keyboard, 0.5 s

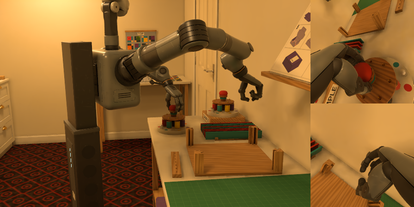R 417 315 1402, 0 100 0, 99 0 11, 5, tips 17 31 108, 25 61 109, 6 44 75, -13 41 66. L 95 435 1790, 0 100 0, -69 0 73, 44, tips 17 -16 124, 26 -77 124, 6 -77 124, -13 -40 65. Base. Camera 560, 0 22 98, 100 2 0

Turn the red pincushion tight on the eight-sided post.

L> f1 s1 e44 x16 thumb 1 -5 -1 index -1 6 -1 middle 0 6 0 ring 0 0 -4
